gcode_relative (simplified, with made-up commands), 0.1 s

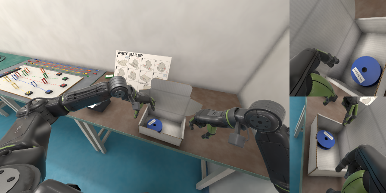R 407 -109 1003, 0 1 -100, 50 86 1, 22, tips 15 21 124, 15 72 125, 6 43 74, -10 40 66, -22 39 59. L 463 144 976, 0 -1 -100, -77 64 0, 93, tips 15 6 125, 23 -101 126, 6 -102 126, -9 -40 66, -21 -39 59. Base. Head 18 42. Camera 103 25 1425, 71 23 -67, 31 -95 0

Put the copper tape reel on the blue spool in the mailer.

T1 G91 G1 X-0.1 Y0.4 Z0.1 A0.0 B0.0 C0.0 S22.0
T2 G91 G1 X1.2 Y25.4 Z1.6 A-0.1 B0.0 C3.2 S89.1
T2 M100 (thumb) 0.0 -8.0 1.3
T2 M100 (index) 0.0 1.5 1.2
T2 M100 (middle) 0.0 2.2 -0.1
